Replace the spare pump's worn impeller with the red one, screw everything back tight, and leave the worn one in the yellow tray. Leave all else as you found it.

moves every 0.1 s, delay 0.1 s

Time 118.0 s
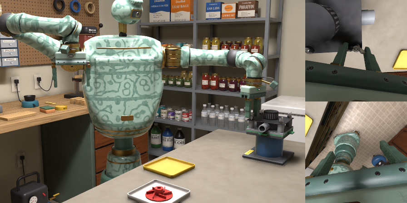C511 R420548576500600501402500479110e353488604 L601583597500600500430499429039e600526669

L500499500501449499500e500499499
L500497500500468500500
L500495500500489500500
L500496500500498500500
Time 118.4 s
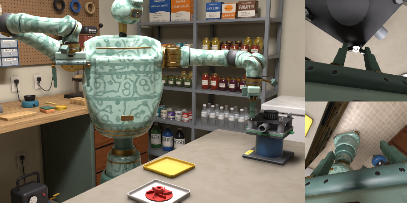C511 R420548576500600501402500479110e353488604 L601582597500600500481500402039e600526669

hold
hold
L500493501
L499485500
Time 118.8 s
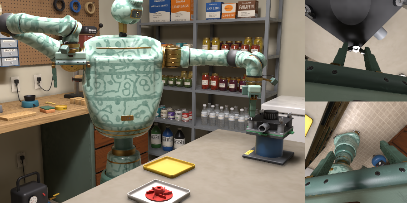C511 R420548576500600501402500479110e353488604 L601581597500600500481500402039e600526669

L494480499500502500500
L487481497500506500500
L473494493500513500500
L459510489501518500500
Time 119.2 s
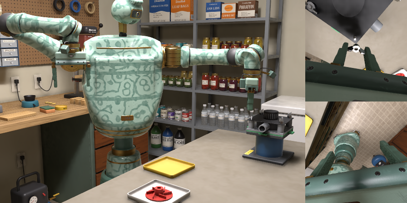C511 R420548576499600501402500479110e353488604 L595575595500600499472500404039e600524667

L456527488501520500500
L461539489500518501500
L468548492499514501500
L476553495499511501500e496516487
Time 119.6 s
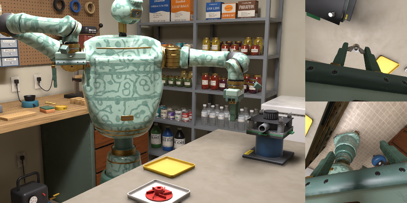C511 R420548576499600501402500479110e353488604 L578590590500600501448501415039e598530659

L483557497499508500500e495518487
L489558497499505500500e494521488
L494554499
L498546500
